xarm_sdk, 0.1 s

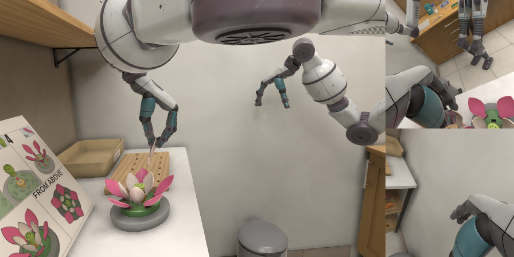R 685 -113 1022, 0 0 -100, 100 0 0, 119, tips 21 -14 152, 30 130 154, 6 130 155. L 653 525 985, 12 15 -98, 40 90 18, 0, tips 22 -50 153, 34 -67 154, 9 -67 154. Base. Camera 110 858 1151, 74 -64 -21, -66 -75 -2
right.set_servo_cartesian([684.9, -112.6, 1022.5, -179.9, 0.1, 90.0])
right.set_gripper_position(850)
right.move_thumb(21.3, -13.6, 151.9)
right.move_index(29.9, 129.6, 153.6)
right.move_middle(5.8, 130.3, 154.5)
left.set_servo_cartesian([652.7, 525.1, 985.4, 169.5, 2.6, 155.2])
left.set_gripper_position(0)
left.move_thumb(21.8, -50.3, 152.5)
left.move_index(34.3, -67.2, 154.4)
left.move_middle(9.1, -67.4, 154.0)
base.move(0.0, 0.0, 0.0)

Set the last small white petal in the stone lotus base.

right.set_servo_cartesian([684.3, -112.6, 1021.6, -179.9, 0.3, 90.0])
right.move_thumb(21.2, -13.5, 151.9)
left.set_servo_cartesian([610.8, 548.9, 986.1, 170.9, 1.6, 136.6])
left.move_thumb(22.7, -63.0, 147.8)
left.move_index(32.0, -61.5, 152.3)
left.move_middle(8.6, -61.2, 151.2)
base.move(-0.1, 0.1, 0.0)
